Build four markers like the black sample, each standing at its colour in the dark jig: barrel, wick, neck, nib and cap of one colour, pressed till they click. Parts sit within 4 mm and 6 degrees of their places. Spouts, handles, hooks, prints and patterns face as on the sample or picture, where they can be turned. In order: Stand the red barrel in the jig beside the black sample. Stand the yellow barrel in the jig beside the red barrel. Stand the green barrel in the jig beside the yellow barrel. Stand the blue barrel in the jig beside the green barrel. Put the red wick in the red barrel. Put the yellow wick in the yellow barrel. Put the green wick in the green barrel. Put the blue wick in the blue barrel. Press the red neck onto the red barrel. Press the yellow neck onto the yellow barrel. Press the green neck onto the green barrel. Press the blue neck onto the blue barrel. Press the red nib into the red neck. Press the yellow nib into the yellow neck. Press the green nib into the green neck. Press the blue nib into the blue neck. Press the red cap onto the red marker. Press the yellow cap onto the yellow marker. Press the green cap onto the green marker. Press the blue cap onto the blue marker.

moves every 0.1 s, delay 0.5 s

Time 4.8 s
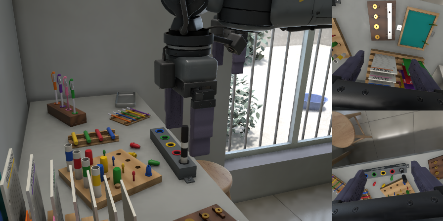C520 R541547460500600500532500405094e559456528 L510555367500600500532500405094e598500347

hold
B500498503
B500493511
B499487523
B499480534
B499474544
B499468553
B499463562
B500460568
B500457572
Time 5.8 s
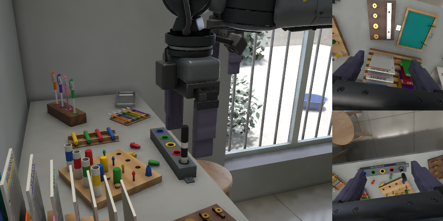C520 R537547459500600500537500407094e554456528 L510555365500600500537500407094e599500349

B500455575
B500454577
B500455577
B500456575
B500458572
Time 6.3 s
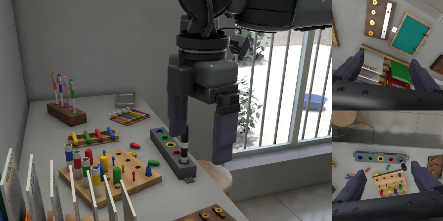C520 R522547458500600500554500416094e523456528 L514555360500600500554500416094e604500363

B500461567
B500464560
B500469552
B500475543
B499481533
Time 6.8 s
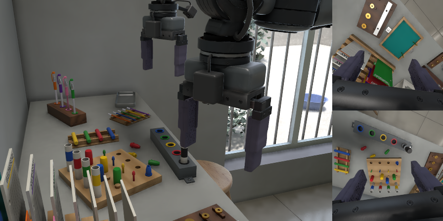C520 R498547449500600500578500438094e480456518 L521555354500600500578500438094e606500383

B499487521
B500494510
hold
hold
hold
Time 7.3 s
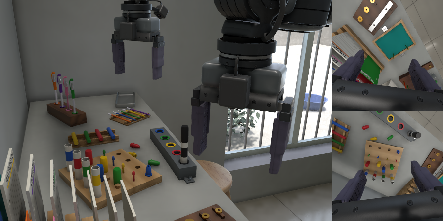C520 R484547439500600500589500455094e452456501 L526555350500600500589500455094e604500397

hold
hold
R493503497500497500460
R485508494500495500460
R476519489500494500460
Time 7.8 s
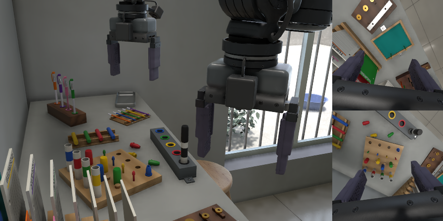C520 R483547437500600500590500457094e447456498 L527555350500600500590500457094e603500400

R470530486500493500500
R466535484500494500460
R465535484500494500460
R464534484499494500500
R465534484499494500500
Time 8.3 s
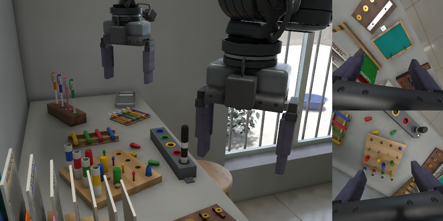C520 R478550436500600500592500462094e447456498 L527555350500600500590500457094e603500400

R467536485500494501500
R473536487500495501500
R483532492500496500500
R492526497500497500500
R497515499
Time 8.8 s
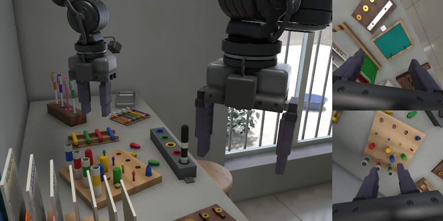C520 R461567428501600500596500472040e449464493 L527555350500600500590500457094e603500400

hold
hold
hold
R501511500
R501521500499500501500
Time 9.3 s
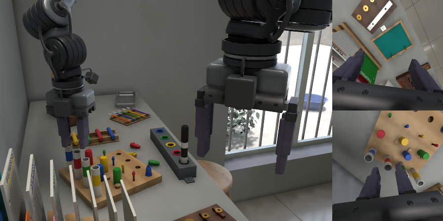C520 R449585422501600501598499481033e454474484 L527555350500600500590500457094e603500400

R501520499
R500513500500500500500
R499506500
hold
hold
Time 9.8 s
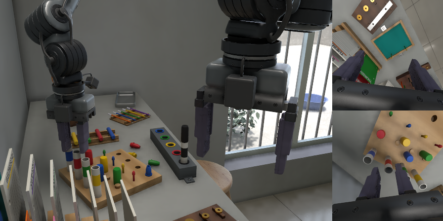C520 R449589422500600500598500481033e455475483 L527555350500600500590500457094e603500400

R500500500500500500478
hold
hold
hold
hold
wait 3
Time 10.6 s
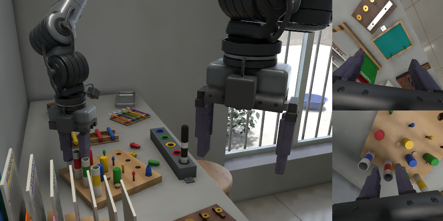C520 R449594422500600500598500481033e457478481 L527555350500600500590500457094e603500400

R500498500
R500490500
R501480501
R506468503
R515462507
R528468513
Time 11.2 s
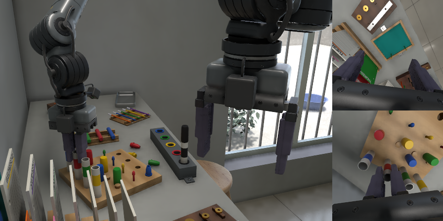C520 R449594422500600500598500481017e457478481 L527555350500600500590500457094e603500400

R540479518
R548490521
R549498522e502497514
R549503522
R548505522
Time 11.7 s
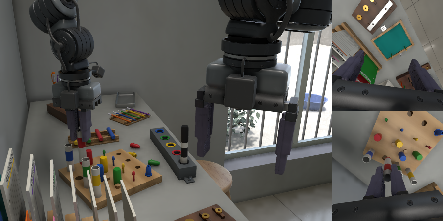C520 R454579424499600500598501481017e453472487 L527555350500600500590500457094e603500400

R548508521
R548509521
R548510520
R545512520
R536514515
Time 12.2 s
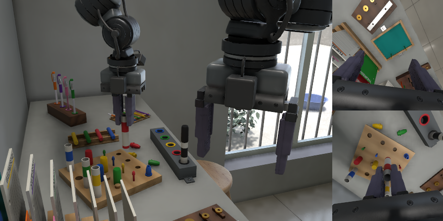C520 R477576434500600500598500481017e454469497 L527555350500600500590500457094e603500400

R524514510
R511509505
hold
R500500500
hold
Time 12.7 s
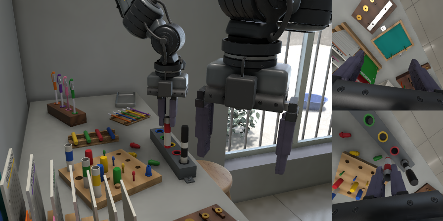C520 R505582447500600500598500481017e461475502 L527555350500600500590500457094e603500400

hold
hold
R499501500
R499503500
R500506500
R500508500
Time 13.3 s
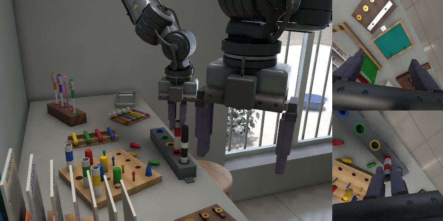C520 R510585449500600500598500481017e464477503 L527555350500600500590500457094e603500400

R500512500
R500517499
R500516499
R500511500
R500505500
hold
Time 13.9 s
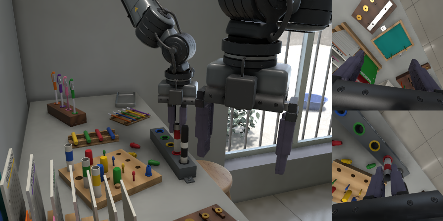C520 R509587449500600500598500481017e465478503 L527555350500600500590500457094e603500400

hold
R500501500499500500516
hold
hold
hold
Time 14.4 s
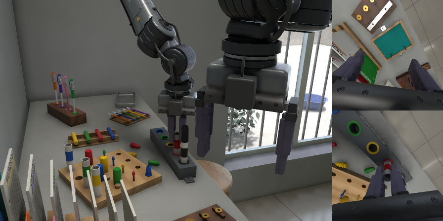C520 R509594448500600500598500481017e467481502 L527555350500600500590500457094e603500400

hold
hold
hold
hold
R500493500
R499481499
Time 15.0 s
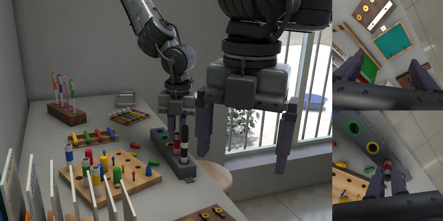C520 R509594448500600499598500481018e467481502 L527555350500600500590500457094e603500400

R491474493
R477474481e487490493
R467481471e488495485
R461490465
R461497464
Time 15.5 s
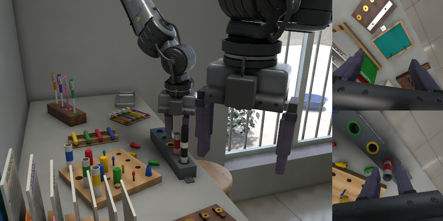C520 R509593448500600499598500481033e467480502 L527555350500600500590500457094e603500400

R462499463
R462500462501500500500
R462502462
R463503461
R464504461
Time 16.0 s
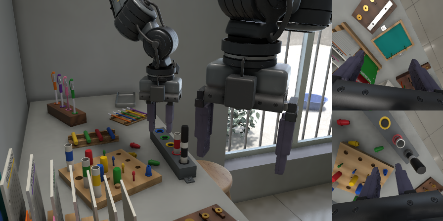C520 R496582437500600499598500481033e461477498 L527555350500600500590500457094e603500400

R468506465
R476509473
R486508484
R494504494
hold
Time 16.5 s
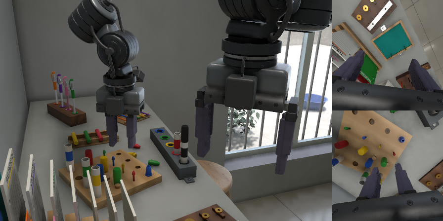C520 R475583416500600500598500481033e460481483 L527555350500600500590500457094e603500400

hold
hold
R501511500
R501521500
R501521500
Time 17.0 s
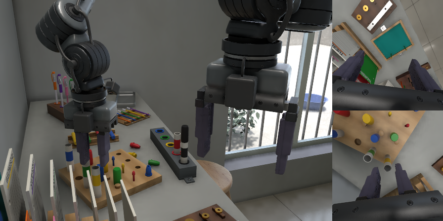C520 R464586404500600500598500481033e461483472 L527555350500600500590500457094e603500400

R500514500
hold
R500502500
R500500500
R500500500500500500477
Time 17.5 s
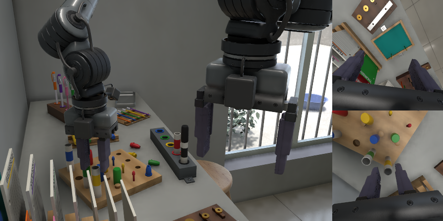C520 R464589404500600500598500481033e463485471 L527555350500600500590500457094e603500400

hold
hold
hold
hold
hold
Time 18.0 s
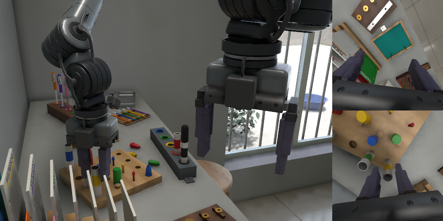C520 R464594404500600500598500481033e464486470 L527555350500600500590500457094e603500400

R500498500
R500490500
R501480501500500500492
R505468507e487488514
R510461516
R518468529
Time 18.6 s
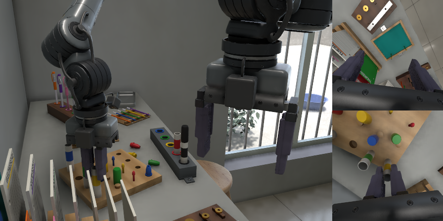C520 R464594404500600500598500481017e464486469 L527555350500600500590500457094e603500400

R527479539
R532491544
R532498545
R532502545
R533505545
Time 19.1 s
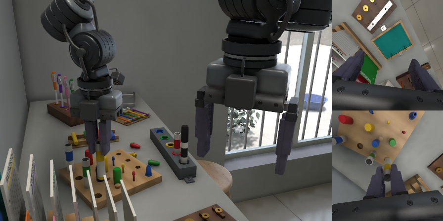C520 R467579409499600499598501481017e459481476 L527555350500600500590500457094e603500400

R533507545
R533508545
R532510544
R531512542
R525514533
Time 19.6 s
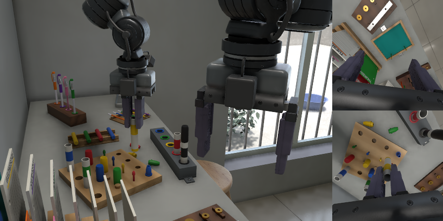C520 R484576433499600500598501481017e457474495 L527555350500600500590500457094e603500400

R517514522
R508509511
hold
hold
R500500499
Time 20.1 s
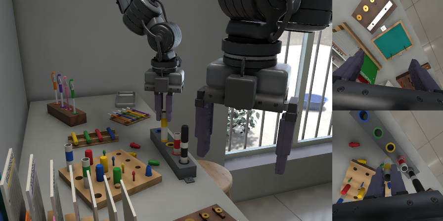C520 R502582457500600500598500481017e460469508 L527555350500600500590500457094e603500400

hold
hold
hold
hold
hold
R500502499
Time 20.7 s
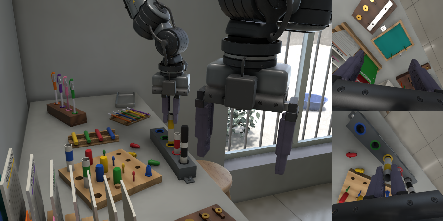C520 R505585461500600500598500481017e462469510 L527555350500600500590500457094e603500400

R500504499
R500506500
R500508500
R500513500e503506496
R500517500
R500515500
R500511500
hold
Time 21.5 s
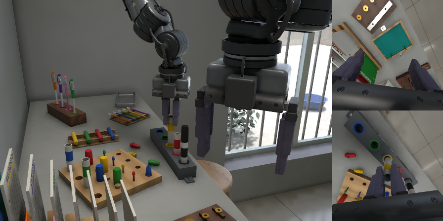C520 R505587460500600500598500481017e462470510 L527555350500600500590500457094e603500400

R500501500
R500501500
hold
R500501500500500500516
hold
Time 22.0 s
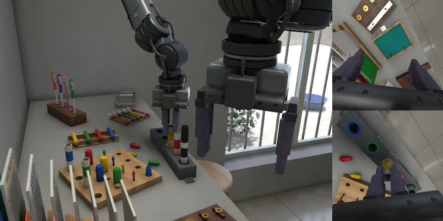C520 R505594461500600500598500481017e465474509 L527555350500600500590500457094e603500400

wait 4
R500497500
R499487498
R494477495
R481478483
R468484470
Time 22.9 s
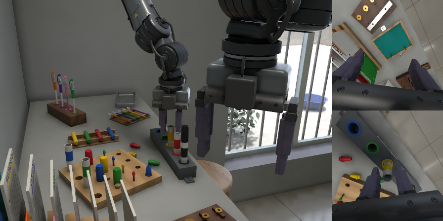C520 R505594461500600500598500481033e465475508 L527555350500600500590500457094e603500400

R462490462
R460494461
R460497461
R460498461e494507475
R460499460
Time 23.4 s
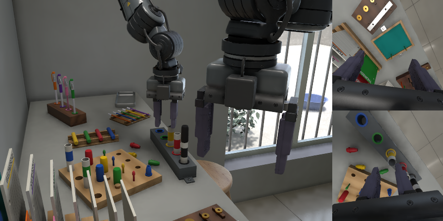C520 R502587457500600500598500481033e461471508 L527555350500600500590500457094e603500400

R460499461
R461501461
R462503462
R470506469
R479508478
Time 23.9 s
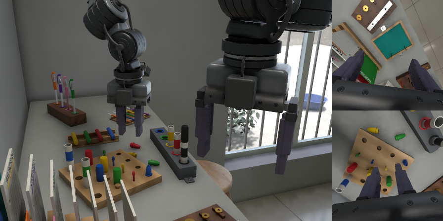C520 R478583434500600500598500481033e458473498 L527555350500600500590500457094e603500400

R489506489
hold
hold
R500500500
R500502500
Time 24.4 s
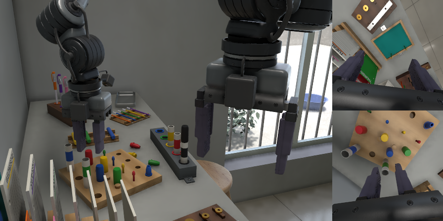C520 R458585415500600500598500481033e457478482 L527555350500600500590500457094e603500400

R500511500
R501520501
R501520500
R500514500
R499506500
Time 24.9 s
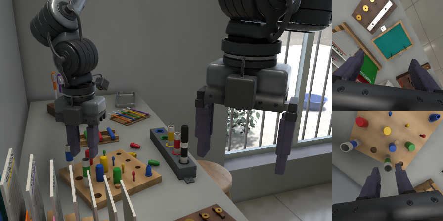C520 R457586413500600500598500481033e458479479 L527555350500600500590500457094e603500400

hold
hold
R500500500500500500478
hold
hold
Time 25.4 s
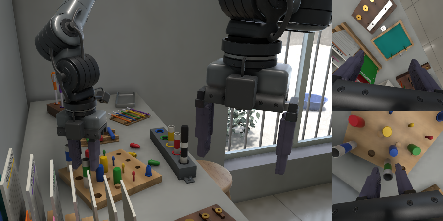C520 R457594413500600500598500481033e461483476 L527555350500600500590500457094e603500400

hold
hold
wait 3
R500495500500500500493
R500486500
R502474502
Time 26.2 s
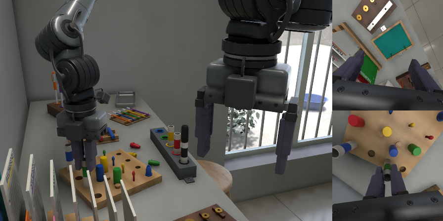C520 R457594413500600500598500481017e461483476 L527555350500600500590500457094e603500400

R505463507
R511463518
R520472529
R527484538
R530494542
R531500542e496481527
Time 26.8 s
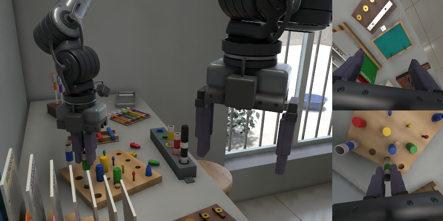C520 R457590413500600500598500481017e459480479 L527555350500600500590500457094e603500400

R531504542
R530506541
R531507542
R531507541
R531507540
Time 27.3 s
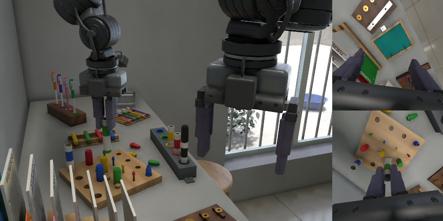C520 R468575429499600500598501481017e454470495 L527555350500600500590500457094e603500400

R531507541
R530508541
R526510535
R520513524
R512511513
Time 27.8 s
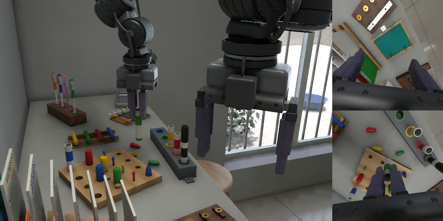C520 R485578452500600500598500481017e454462507 L527555350500600500590500457094e603500400

R505505505
hold
hold
hold
R499502500
